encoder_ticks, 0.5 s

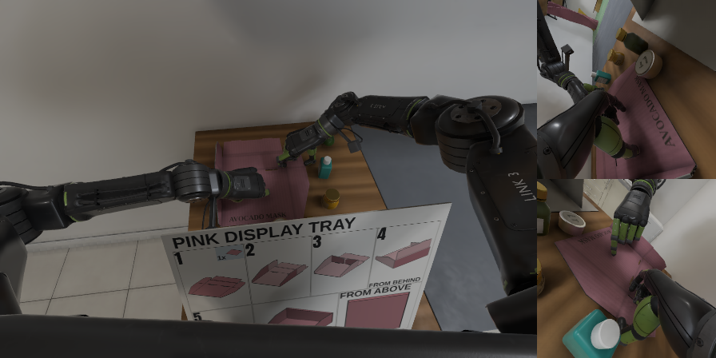R joints 83 16 -124 49 -17 59 75, 530 -60 3, -3 13 -99, -26 96 14, 35, tips 16 12 108, 15 79 110, 6 44 74, -10 40 66, -22 39 60. L joints 53 45 -82 118 37 -46 -3, 416 63 16, 38 7 -92, -22 98 -2, 47, tips 10 -4 124, 13 -89 126, 6 -44 71, -10 -40 62, -21 -40 56. Torso joints 458. Base. Head 2 56. Camera 91 2 575, 56 2 -83, 3 -100 0
2992,2228,637,2602,1855,2717,2905,35,16,12,108,15,79,110,6,44,74,-10,40,66,-22,39,60,2648,2557,1110,3394,2470,1519,2015,47,10,-4,124,13,-89,126,6,-44,71,-10,-40,62,-21,-40,56,458,0,0,2048,2070,2682

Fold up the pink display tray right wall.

3005,2211,585,2595,1920,2715,2877,32,15,15,108,16,80,109,6,44,75,-10,40,66,-22,39,60,2642,2556,1103,3376,2473,1526,2010,48,15,-4,125,15,-90,126,6,-44,68,-10,-41,59,-21,-40,54,458,0,0,2048,2071,2682
